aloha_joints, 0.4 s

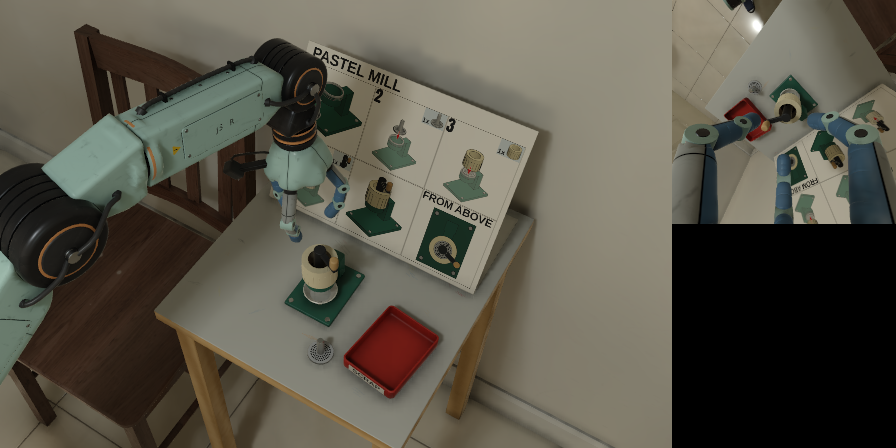R joints -3 33 54 -6 84 -28, 592 5 224, -2 -10 -99, 85 52 -7, 60, tips 0 -38 146, 33 19 147, -33 19 146. Torso joints 155. Base. Camera 136 -567 1128, 42 46 -79, 74 -67 0
[-0.053, 0.575, 0.936, -0.111, 1.461, -0.488, 0.42, 0.000, -0.038, 0.146, 0.033, 0.019, 0.147, -0.033, 0.019, 0.146, 0.155, 0.000, 0.000, 0.000]

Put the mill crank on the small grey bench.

[0.012, 0.614, 0.931, -0.007, 1.391, -0.402, 0.43, 0.000, -0.038, 0.146, 0.033, 0.019, 0.146, -0.033, 0.019, 0.146, 0.155, 0.000, 0.000, 0.000]
